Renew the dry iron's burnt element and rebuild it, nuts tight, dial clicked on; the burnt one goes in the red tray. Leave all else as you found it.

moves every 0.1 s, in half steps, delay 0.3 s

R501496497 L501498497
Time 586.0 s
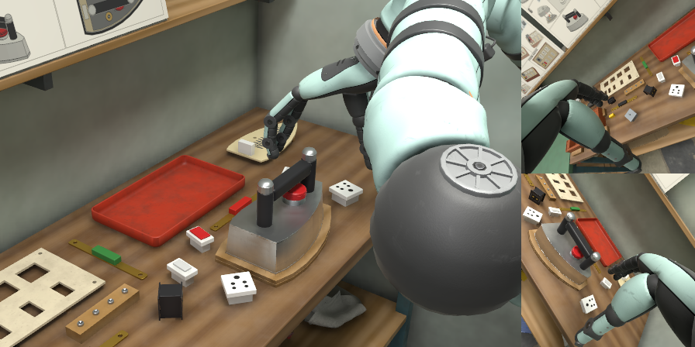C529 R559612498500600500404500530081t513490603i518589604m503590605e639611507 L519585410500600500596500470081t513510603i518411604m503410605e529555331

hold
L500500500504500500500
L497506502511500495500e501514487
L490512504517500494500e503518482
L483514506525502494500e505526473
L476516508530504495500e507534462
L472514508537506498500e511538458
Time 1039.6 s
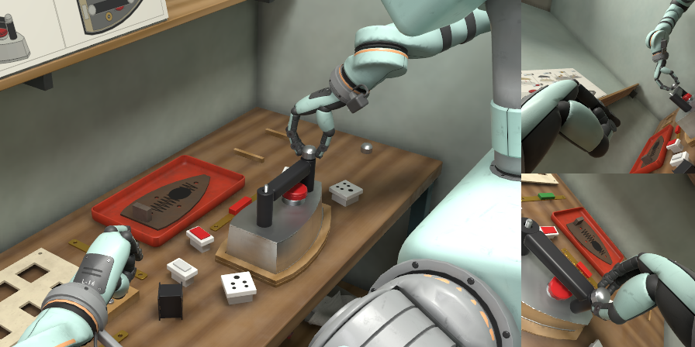C529 R524631502500600499432501573017t513524604i520553605m505554604e609565510 L467624418518553583489585449000t518463567i515461604m505463562e466610300

R500496500502616499500t502515496
R502496499502616499500
R502496499501616497500
R502498499499614498500
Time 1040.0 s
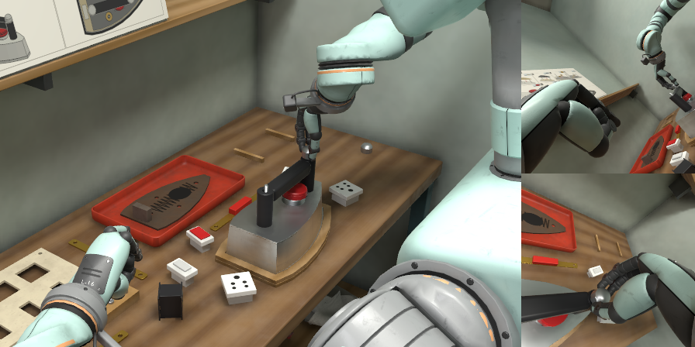C529 R524631502499600499501501600016t512524604i520552604m505553605e586559510 L467624418518553583489585449000t518463567i515461604m505463562e466610300

R502498499499614498500
R502496499499614498500
R502498499499616498500
R502498499499616498500
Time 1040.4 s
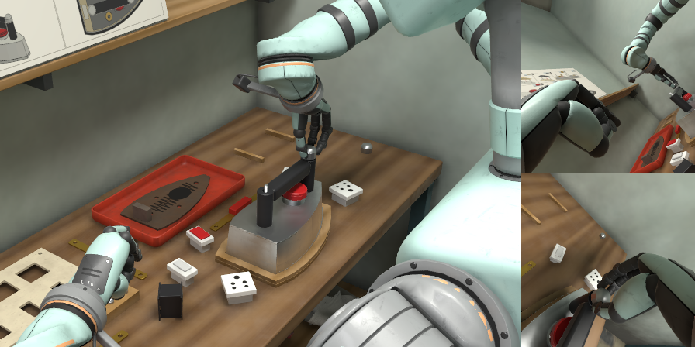C529 R524631502499600500584501555016t511524604i520552605m505554605e571561508 L467624418518553583489585449000t518463567i515461604m505463562e466610300

R502498499500614500500
R502498499498614501500
R503498501498614501500
R503498501498614501500
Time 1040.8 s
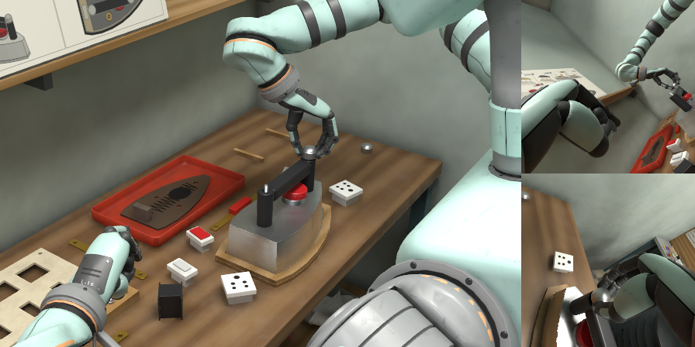C529 R524631502500600501598500482016t512525604i520553605m505554605e570570511 L467624418518553583489585449000t518463567i515461604m505463562e466610300

R503498501498616501500
R503498501498616501500
R503498501497616502500
R502498499497616502500
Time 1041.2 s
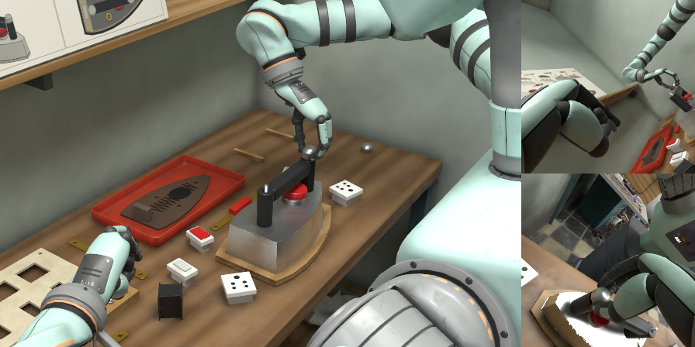C529 R524631502500600501550501413016t512525604i520553605m505554605e581582516 L467624418518553583489585449000t518463567i515461604m505463562e466610300

R502496499498608501500
R502496499497568502500
R502496499498524504500i498492498m500492497
hold
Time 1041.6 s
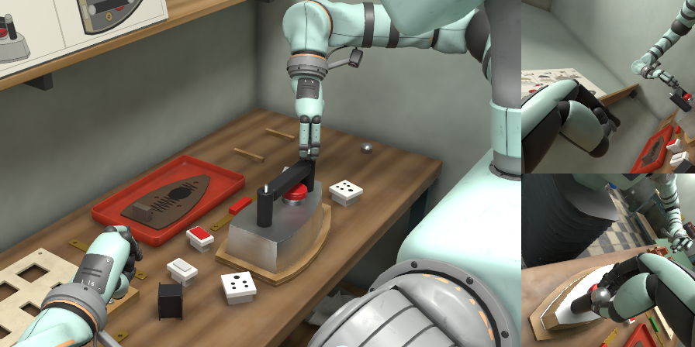C529 R524631502501600501468501405016t512525604i520553605m505554605e600586517 L468624419518553583489585449000t518463567i515461604m505463562e466610300

hold
R500494500500484500500t502511497i499494498m500494498
R500492500500464500500t501504499i500498499m500498499
R502490499501434502500t499500500i500501500m500501500
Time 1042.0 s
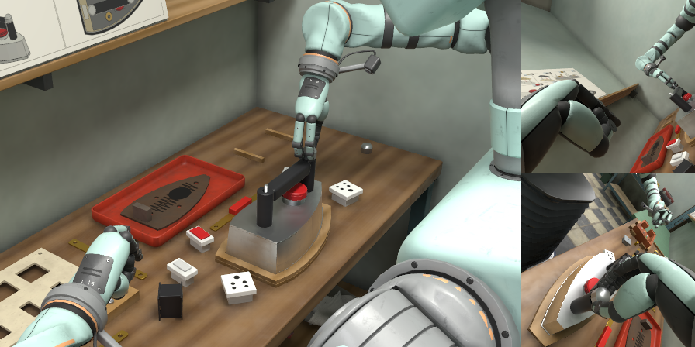C529 R524631502500600500458500409016t512525604i520553605m505554605e603586516 L467624419518553583489585449000t518463567i515461604m505463562e466610300

R502486499501408502500t498499500i500501500m500501500
R501488497500396500500t498498500i500501500m500502500
R501492497502392499500t499497500i500501500m500502500
R501496497502392499500t500495500i500504500m500504500
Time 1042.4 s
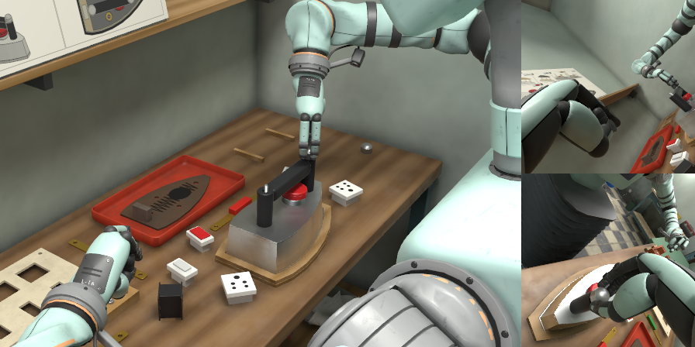C529 R524630503499600500504500400019t513524604i520555605m505556606e592586517 L467624419518553583489585449000t518463567i515461604m505463562e466610300

R501496497502392499500
R502496499502392499500
R503496498502392499500
R503498498500392500500
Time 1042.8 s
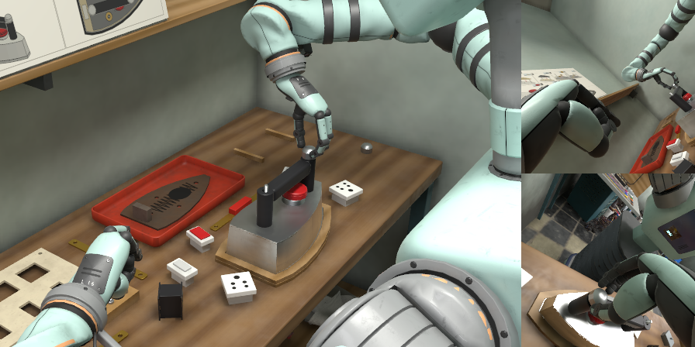C529 R523630502499600499575500434026t512520604i521559605m505559606e576578514 L467624419518553583489585449000t518463567i515461604m505463562e466610300

R502498499501392502500
R503496501503392501500
R504496500502392499500
R503496498500394500500
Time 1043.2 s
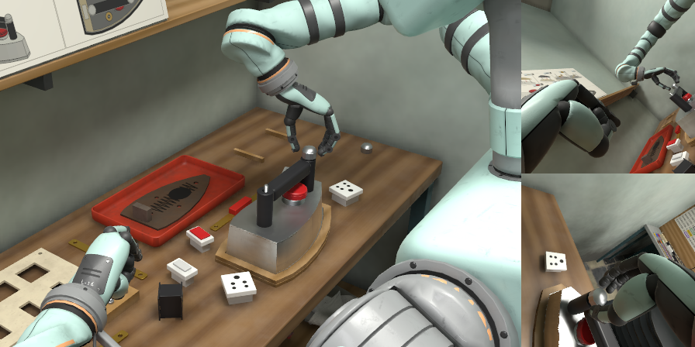C529 R523630502499600499600501510028t512519604i521560606m505560606e569567509 L467624418518553583489585449000t518463567i515461604m505463562e466610300

R502498499500394500500
R503498501501394502500
R503496501499394503500
R503496501498394501500
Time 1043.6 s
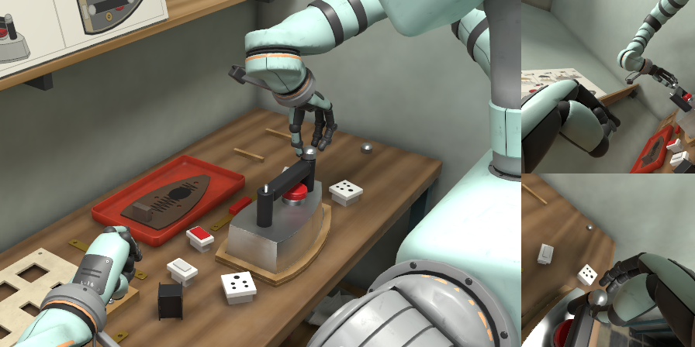C529 R523630502500600500561500580028t512519604i521560606m505560606e573559508 L467624418518553583489585449000t518463567i515461604m505463562e466610300

R504498500500396500500
R502498499499394503500
R503496501498394501500
R503496501498394501500
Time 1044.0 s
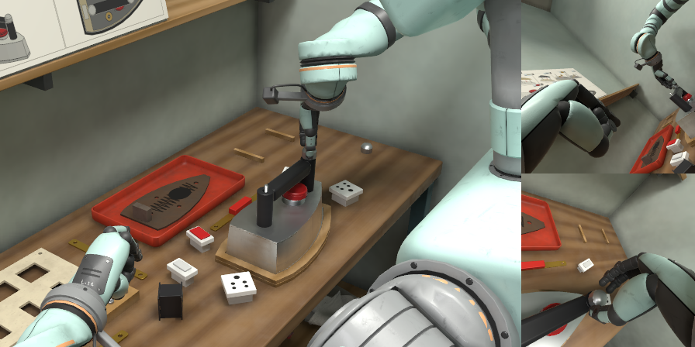C529 R523629502501600500484500599028t512519604i521560606m505560606e590559510 L467624418518553583489585449000t518463567i515461604m505463562e466610300

R503498501498396501500
R503506501497396502500
R503510501497402502500
R500504504498440504500
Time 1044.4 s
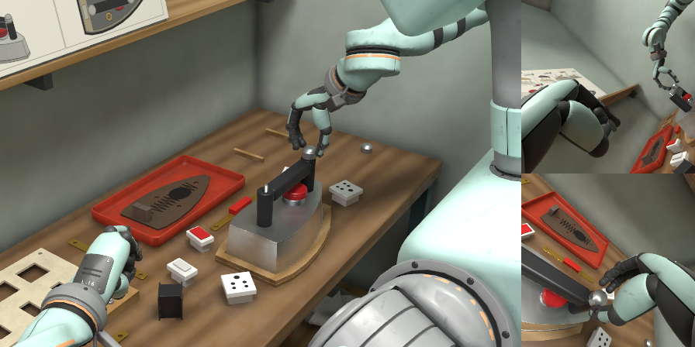C529 R524630502502600500417501556029t512519604i521560606m505560606e612565510 L467624418518553583489585449000t518463567i515461604m505463562e466610300

R500498504498480504500
hold
hold
R502496499500504500500t501503500i499496500m500496500
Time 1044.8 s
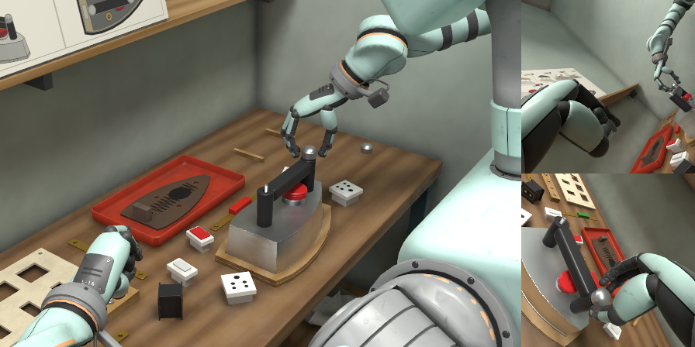C529 R524631502500600500401500511029t512519604i521560606m505560606e618568509 L467624419518553583489585449000t518463567i515461604m505463562e466610300

R500496500500506500500t501506500i499494500m500494500
R500498500500508500500
R502498499500514500500t500505500i500495500m500495500
R502496499500528500500t500503499i500499499m500498499
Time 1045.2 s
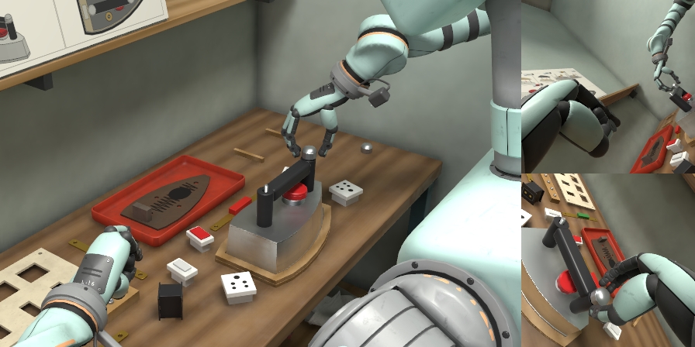C529 R524631502500600500401500514024t513521604i520557606m505557606e618568509 L467624419518553583489585449000t518463567i515461604m505463562e466610300

R502498499500544500500t501508498i500497499m500497498
R502498499499574498500t502513496i499495498m500494497e462482507
R501498497499600498500i499494498
R499496498502612499500t502513496i499493498m500494497
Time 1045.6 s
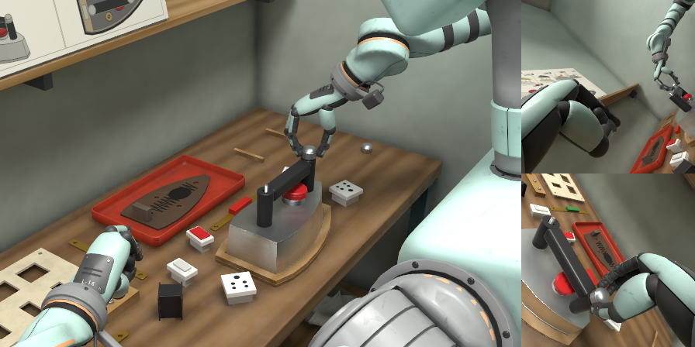C529 R524631502500600500406500534019t512523604i520554605m505554605e616567509 L467624419518553583489585449000t518463567i515461604m505463562e466610300

R499496498502614499500t502513496
R499496498502616499500t502515495i499492498m500493497
R500496500502616499500i499493498m500493498
R502496499503614498500t504516495
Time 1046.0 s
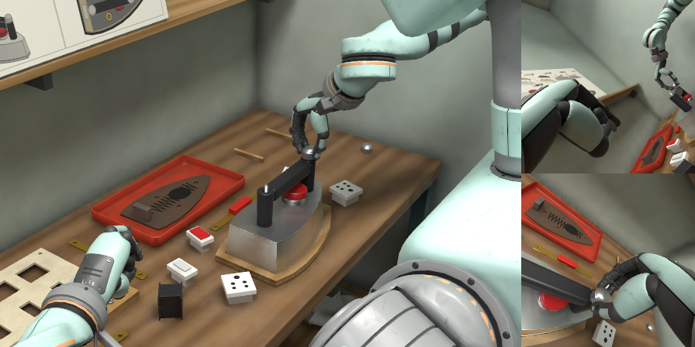C529 R524631502500600498459501591016t512524604i520553605m505553604e598562511 L467624418518553583489585449000t518463567i515461604m505463562e466610300

R502496499501614497500
R500498500499616498500
R500498500499616498500
R500496500501614497500
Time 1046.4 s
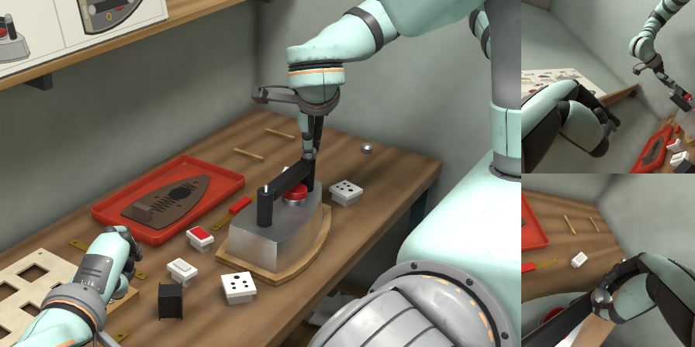C529 R524631502499600499544501590016t511524604i520552605m505553605e577560509 L467624418518553583489585449000t518463567i515461604m505463562e466610300

R500498500499614498500
R500498500500614500500
R500498500500614500500t506515496i498493498
R502498499498614501500
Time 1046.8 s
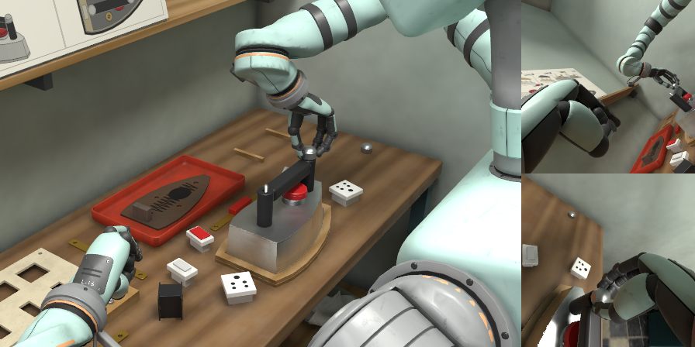C529 R524631502500600500597500525016t511525604i521553605m505553605e569566509 L467624418518553583489585449000t518463567i515461604m505463562e466610300

R503498501498616501500
R503498501498616501500
R503498501498614501500
R504498502498614501500
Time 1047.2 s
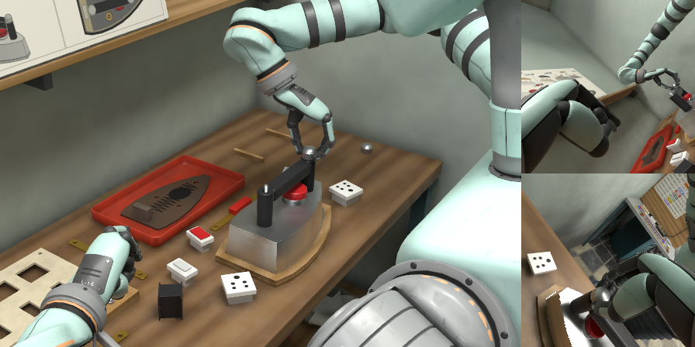C529 R523631502500600501582500442016t514525604i520554605m505553605e574577514 L467624418518553583489585449000t518463567i515461604m505463562e466610300

R504498502498616501500
R503498501498616504500
R503496501498608504500
R504496500497568502500
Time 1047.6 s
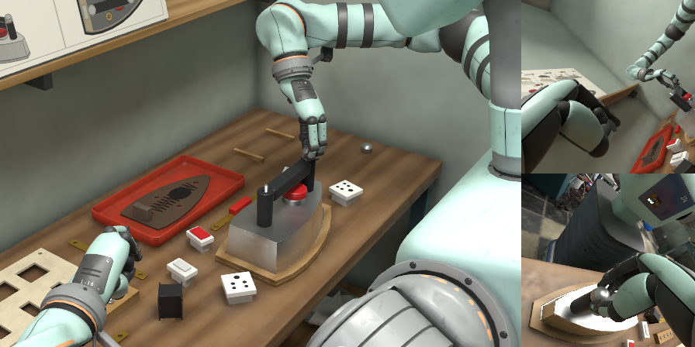C529 R523631502501600501509501400016t514525604i520554605m505553605e590588517 L467624418518553583489585449000t518463567i515461604m505463562e466610300

Rt501514495i498491497
R502496499498504501500
hold
Rt501509498i499493498m500495498
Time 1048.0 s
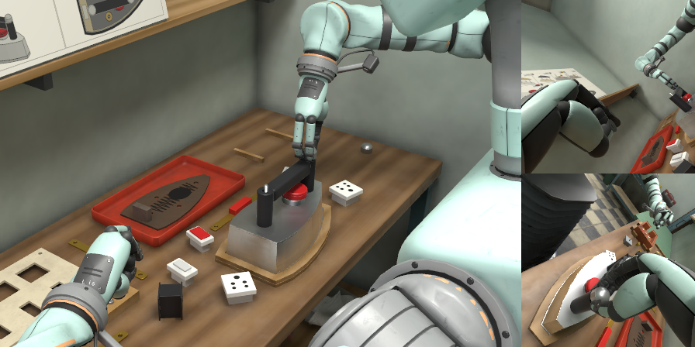C529 R524631502501600500458500409016t514525604i520554605m505553605e603588517 L467624418518553583489585449000t518463567i515461604m505463562e466610300

R502496499501498502500t501507498i499495498m500496498
R502494499501484502500t500502500i500498500m500499500
R502492499500466500500t500500499i500501500m500501500
R502490499500434500500t500499500i500501500m500501500
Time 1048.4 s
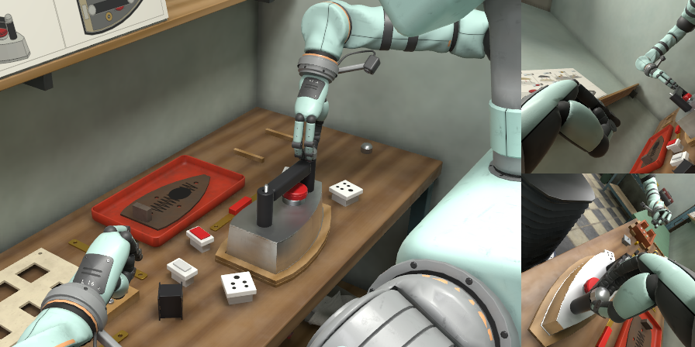C529 R524631502500600499459500409017t514524604i520554605m505553605e603588517 L467624419518553583489585449000t518463567i515461604m505463562e466610300

R502488499501406502500t500499500i500502500m500501500
R501490497500396500500t500498500i500502500m500502500
R501494497502394499500t500496500i500504500m500505499
R501496497502392499500t499496500m500506499
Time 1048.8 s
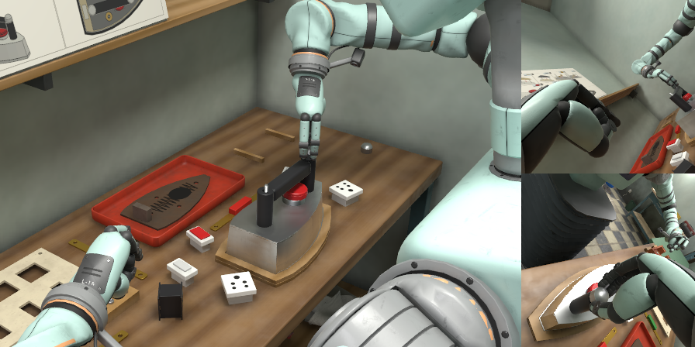C529 R524630502499600499514500401021t514523604i520557606m505556606e592588517 L467624419518553583489585449000t518463567i515461604m505463562e466610300

R502496499500392500500m500504499
R502496499500392500500
R503496498503392501500t499499500
R503496498503392501500m500499500
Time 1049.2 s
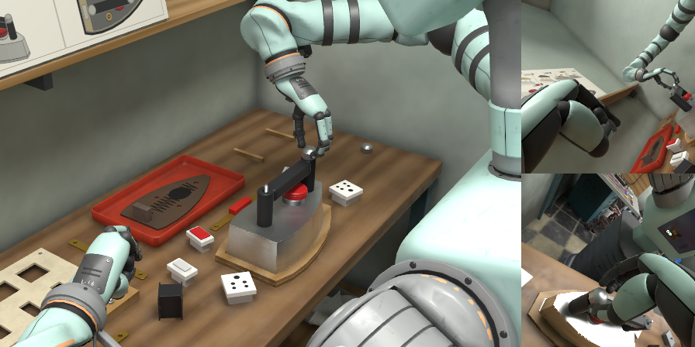C529 R523630502500600499575500434028t514519604i520560606m505561605e576579515 L467624419518553583489585449000t518463567i515461604m505463562e466610300

R503496498502392499500
R502496499502392499500
R502496499501392502500
R503496501500394500500
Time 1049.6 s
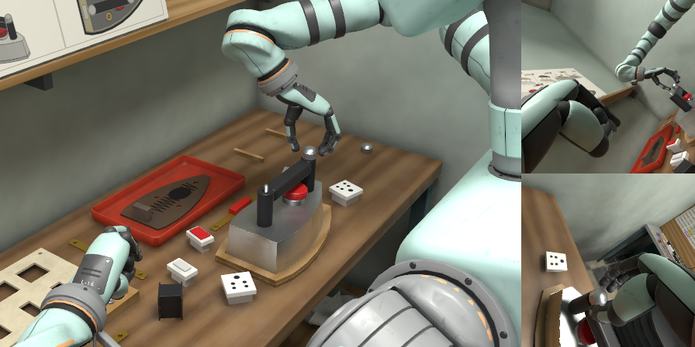C529 R523630502500600499600500510029t513519604i520560606m505560605e569567510 L467624418518553583489585449000t518463567i515461604m505463562e466610300

R503498501500394500500
R502498499500394500500
R504496500499394503500
R504496500499394503500
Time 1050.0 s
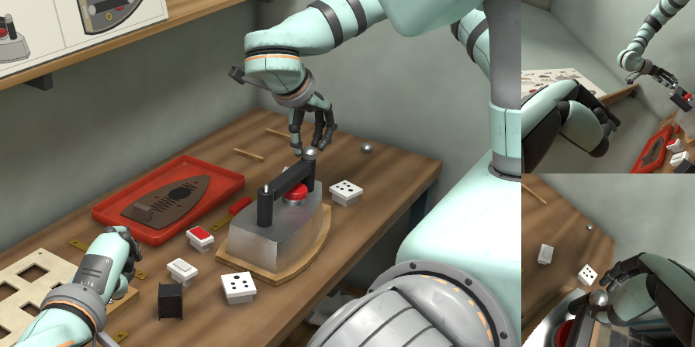C529 R523630502500600500561500579029t513519604i520560606m505560605e573560508 L467624418518553583489585449000t518463567i515461604m505463562e466610300

R502496499498394501500
R503498501500396500500
R503498501499396503500
R503498501498394501500
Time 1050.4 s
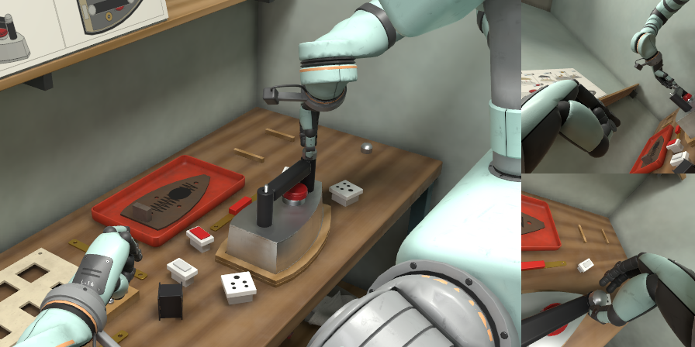C529 R523630502501600500474501596029t513519604i520560606m505560605e590559510 L467624418518553583489585449000t518463567i515461604m505463562e466610300

R503498501498394501500
R503504501497394502500
R504508502497402502500
R500504504498440504500
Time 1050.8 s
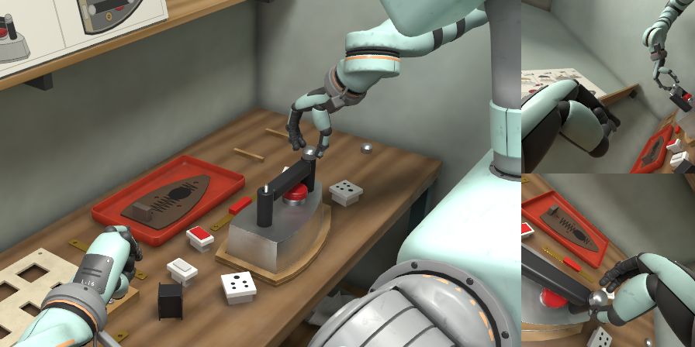C529 R523630502501600500417501556029t513519604i520560606m505560605e611565510 L467624418518553583489585449000t518463567i515461604m505463562e466610300

hold
hold
hold
Rt500502501i500496500m500498501
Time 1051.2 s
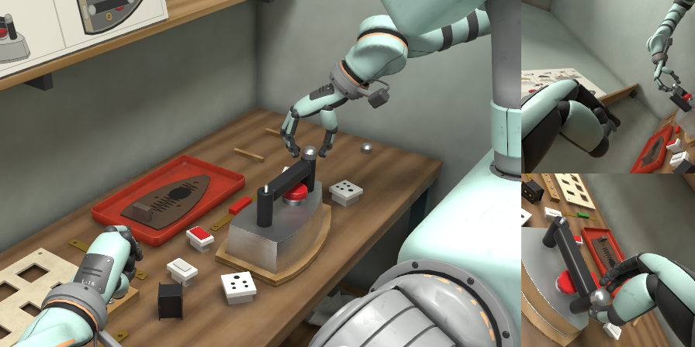C529 R523631502500600500401500512029t513519604i520560606m505560605e617568509 L467624419518553583489585449000t518463567i515461604m505463562e466610300

R503498498500504500500t500504501i500494500m500496501
R503498498500510500500t500505500i500494500m500496500
R502496499500514500500t500506500i500494500m500494500
R502496499500526500500t500503499i500498499m500499499
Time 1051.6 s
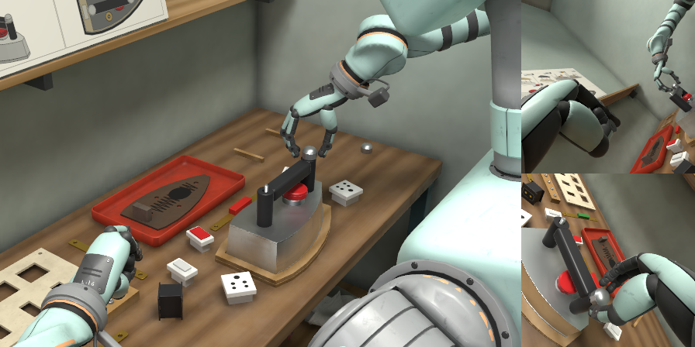C529 R524631502500600500401500513026t513520605i520557606m505559606e618568509 L467624419518553583489585449000t518463567i515461604m505463562e466610300

R502496499500544500500t500508498i499497499m500497499
R502498499500574500500t501513496i499495498m500496498e459484507
R502498499500600500500t501515496i499493498m500494498
R500496500502612499500t502514495m500493497
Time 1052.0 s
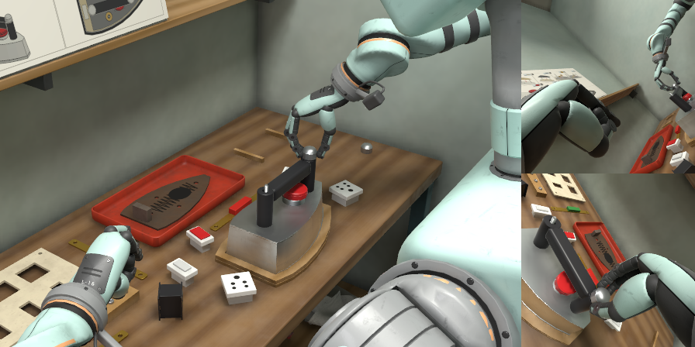C529 R524631502500600499406500534019t513523605i520554605m505555605e616568509 L467624419518553583489585449000t518463567i515461604m505463562e466610300

R500498500502616499500t502515495i498491497m500492497
R500498500502616499500
R500496500501616497500i498493498
R502496499501614497500t503517495m499494498
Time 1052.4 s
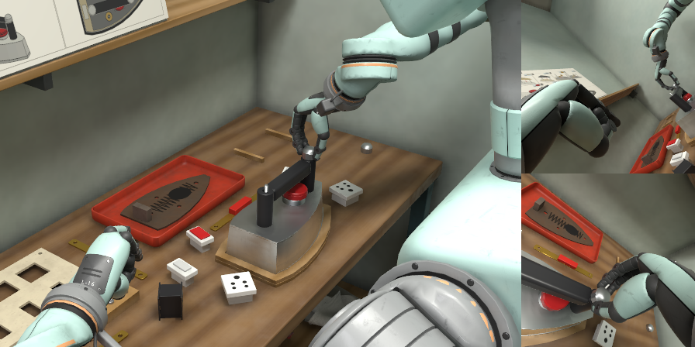C529 R524631502499600499459501591016t512524604i520552605m505554604e598563511 L467624418518553583489585449000t518463567i515461604m505463562e466610300

R502496499501614497500
R502496499501616497500
R502498499499616498500
R502498499500614500500
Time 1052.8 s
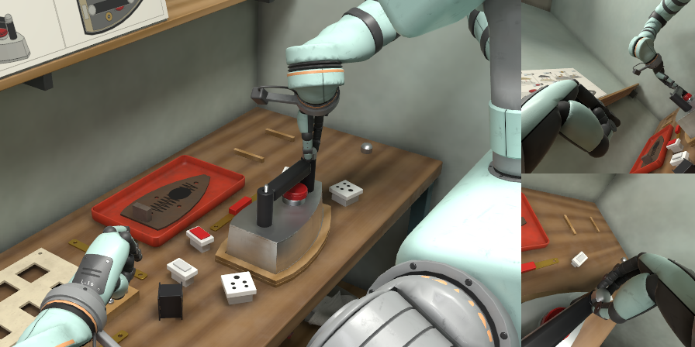C529 R524631502499600499543501590016t512524604i520552605m505554605e577561509 L467624418518553583489585449000t518463567i515461604m505463562e466610300

R502498499499614498500
R502498499499614498500
R502498499498614501500
R502498499498614501500
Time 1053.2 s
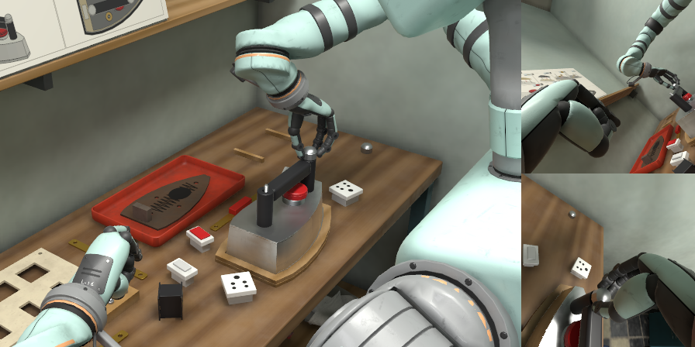C529 R524631502500600500597500525016t512525604i520553605m505554605e569566509 L467624418518553583489585449000t518463567i515461604m505463562e466610300

R503498501498616501500t503514496i499491497m500492497
R502498499500616500500
R502498499500614500500
R503498501498614501500
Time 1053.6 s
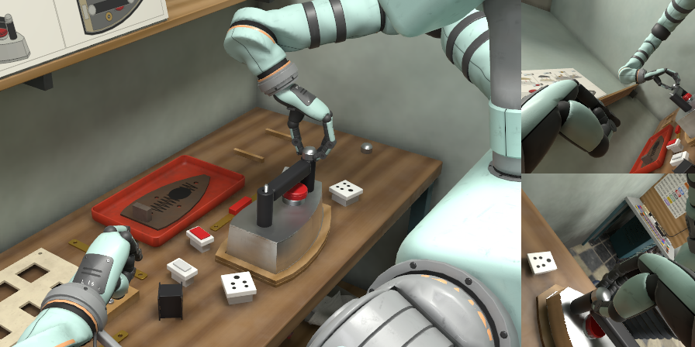C529 R524632502500600500581500442016t513526604i520554605m505554605e574578514 L467624419518553583489585449000t518463567i515461604m505463562e466610300

R503498501498614501500
R502498499498614501500
R502496499498608501500
R502496499498568501500
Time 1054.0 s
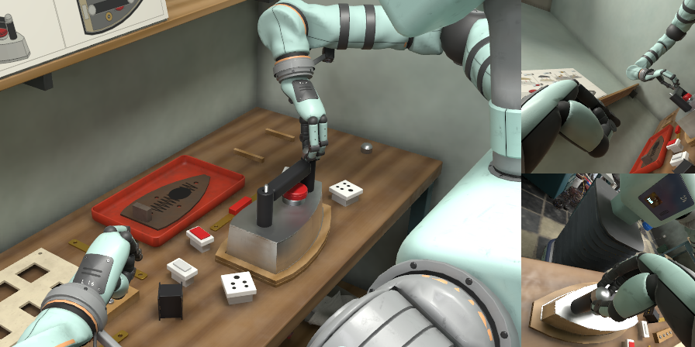C529 R524632502501600501509500400016t513525604i521553605m505554605e590589517 L467624418518553583489585449000t518463567i515461604m505463562e466610300

hold
hold
Rt501510497i498494498m501495498
R502496499501498502500t500507498i499495499m500497499
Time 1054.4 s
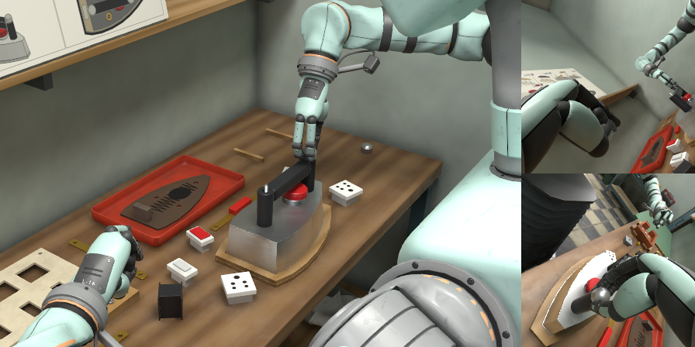C529 R524632502501600499458500409016t513525604i521553605m505554605e603590517 L468624418518553583489585449000t518463567i515461604m505463562e466610300

R502494499501484502500t500503500i500498500m500499500
R502492499500466500500t500499500i501500500m499500500
R502490499500436500500t500499500i500501500m500501500
R502488499500406500500t500498499i500502499m500501499
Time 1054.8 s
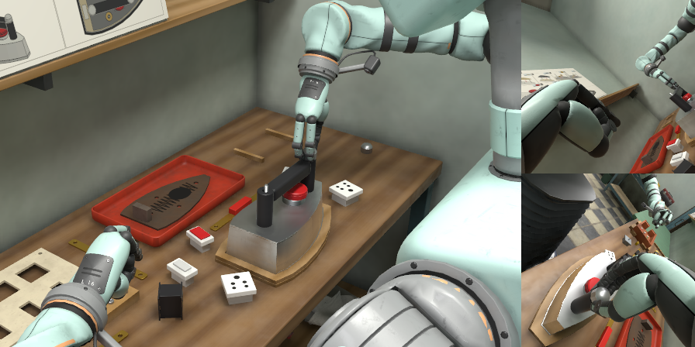C529 R524631502500600500463500407017t513525605i521554606m505554605e602590517 L467624418518553583489585449000t518463567i515461604m505463562e466610300

R501490497500394500500t500498499i499502499m500502499
R501494497500392500500t500495500i499504500m500504500
R501496497503392501500t499496500i499504500m500505500
R501496497503392501500m501503500
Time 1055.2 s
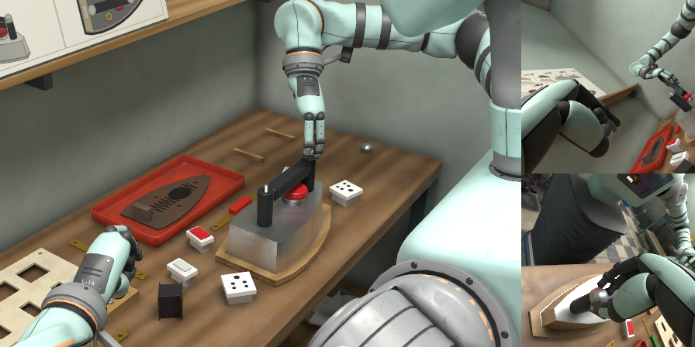C529 R524630503500600499524499403021t514523604i521556605m504556605e587588517 L467624419518553583489585449000t518463567i515461604m505463562e466610300

R502496496502392499500m501501500
R503496498502392499500
R502496499502392499500
R502496499502392499500
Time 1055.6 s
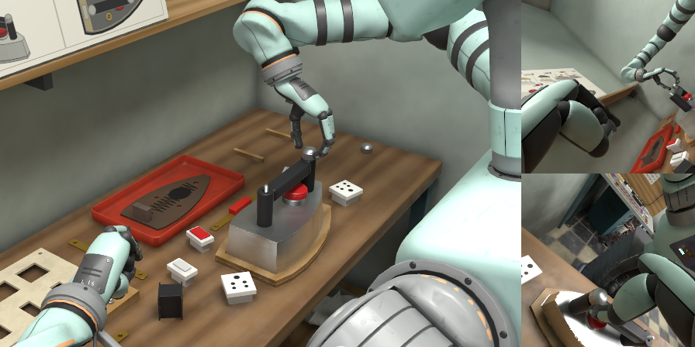C529 R524630502499600499587500451028t513519604i520560605m505560605e573577513 L467624419518553583489585449000t518463567i515461604m505463562e466610300

R504498500501394502500
R504498500501394502500
R503496501500394500500
R502496499500394500500
